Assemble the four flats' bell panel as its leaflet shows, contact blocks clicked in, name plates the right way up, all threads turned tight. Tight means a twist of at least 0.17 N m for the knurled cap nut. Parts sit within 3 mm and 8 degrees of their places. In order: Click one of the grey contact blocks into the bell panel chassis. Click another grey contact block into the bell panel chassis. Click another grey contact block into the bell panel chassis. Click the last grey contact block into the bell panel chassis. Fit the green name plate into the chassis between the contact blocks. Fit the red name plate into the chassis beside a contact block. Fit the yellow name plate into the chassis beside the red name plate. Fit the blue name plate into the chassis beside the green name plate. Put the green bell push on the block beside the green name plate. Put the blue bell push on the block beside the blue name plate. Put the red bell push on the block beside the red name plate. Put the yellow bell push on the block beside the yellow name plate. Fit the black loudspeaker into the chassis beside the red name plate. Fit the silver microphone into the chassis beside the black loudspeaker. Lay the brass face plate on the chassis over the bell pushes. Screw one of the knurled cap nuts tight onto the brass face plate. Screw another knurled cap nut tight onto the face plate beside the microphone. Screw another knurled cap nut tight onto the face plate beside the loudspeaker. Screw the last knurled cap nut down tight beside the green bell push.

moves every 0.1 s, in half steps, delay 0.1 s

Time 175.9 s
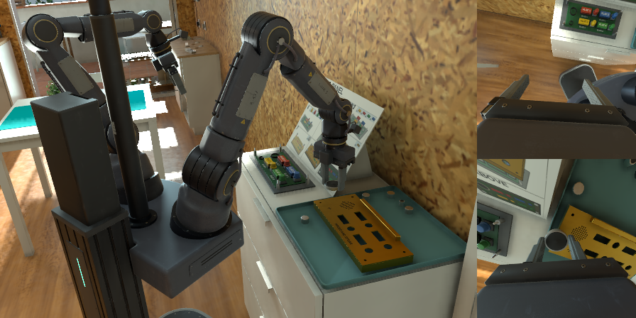C525 R559654523500600500567500425046e514539491 L446595598529595510532500405110e366537545

R447500598502480500500
R451498599500480500500
R453498601500480500500
R452498603502480500500
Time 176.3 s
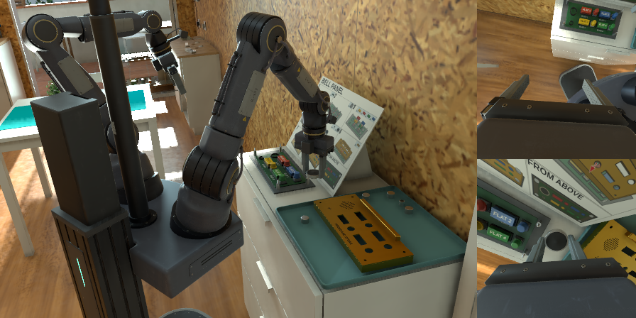C525 R548654543500600499576500435046e512540501 L446595598529595510532500405110e366537545

R456498603502480500500
R460498603502480500500
R460500605500480500500
R460500603500480500500
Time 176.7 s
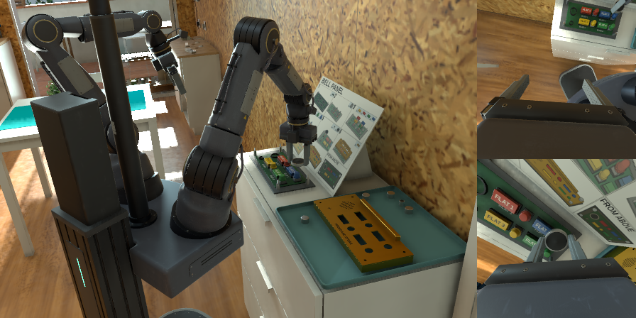C525 R539654565500600500585500447046e509544513 L446595598529595510532500405110e366537545

R460502605502480500500
R463502602502482500500
R462506604502482500500
R463510600500482500500
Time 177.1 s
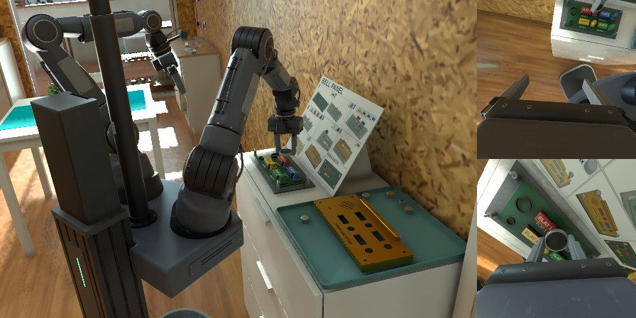C525 R531654586500600500591500459046e507552526 L446595598529595510532500405110e366537545

R468518584500484500500
R475520564502486500500
R485522539502490500500
R493518518502494500500
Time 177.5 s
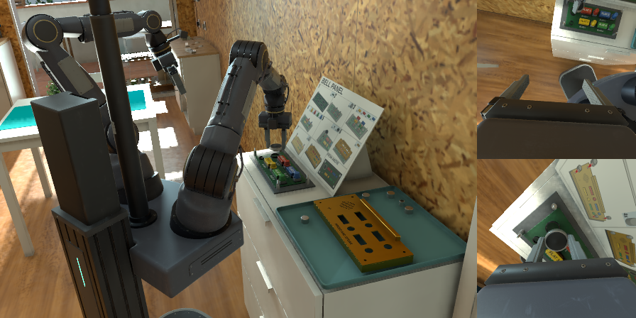C525 R525658604500600499595500470046e504562538 L446595598529595510532500405110e366537545

R500510502
hold
hold
R500498498
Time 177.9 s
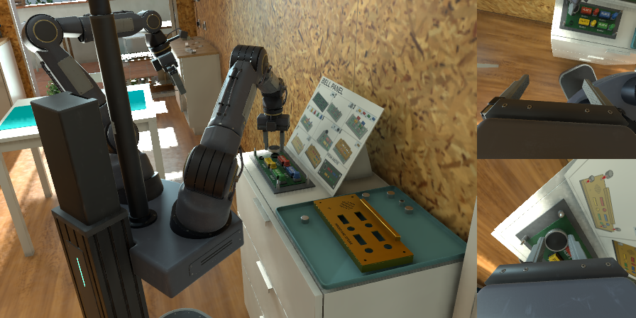C525 R524660607500600500596500472046e504565540 L446595598529595510532500405110e366537545

hold
hold
hold
R500500496
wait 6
R502504498
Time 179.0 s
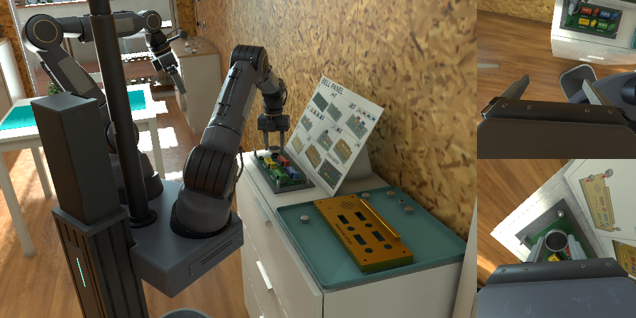C525 R524661606500600500596500472046e504565540 L446595598529595509532500405110e366537545

R502512498
R502514498
R500510498
R500506498
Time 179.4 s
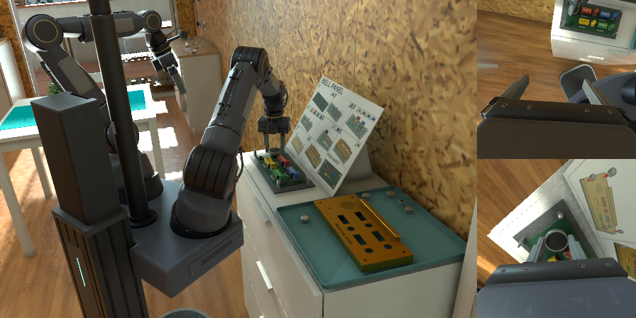C525 R524663607500600500596500472046e505566541 L446595598529595509532500405110e366537545

R500506498500500498500
R500508498
R500510498
hold
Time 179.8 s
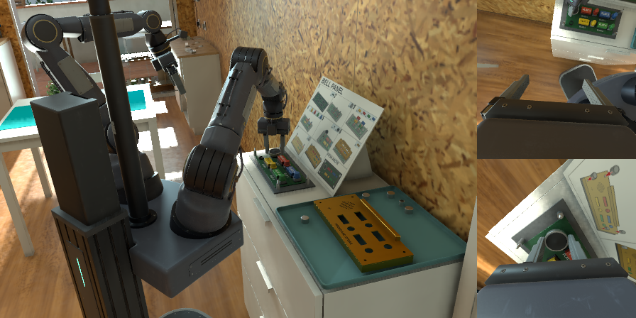C525 R524664606500600500596499472046e504566541 L446595598529595510532500405110e366537545

hold
R500500498
R500496498
hold
R502498498
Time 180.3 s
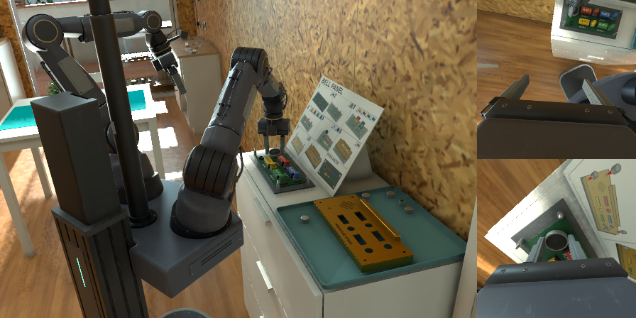C525 R524664606500600500596500472046e505566541 L446595598529595509532500405110e366537545

hold
R500498500
hold
R498498500
hold
R498500498
R498500496
hold
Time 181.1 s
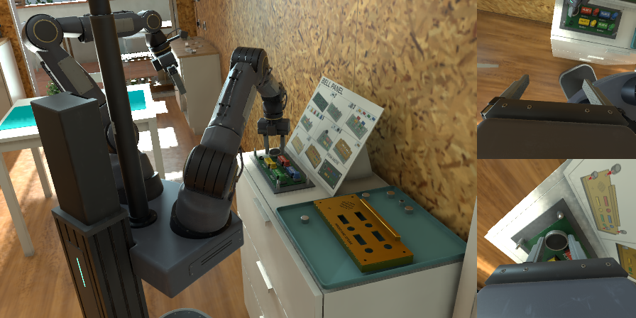C525 R524664606501600500596499472046e504566541 L446595598529595509532500405110e366537545

R500498496
R502498496
hold
R502500500
hold
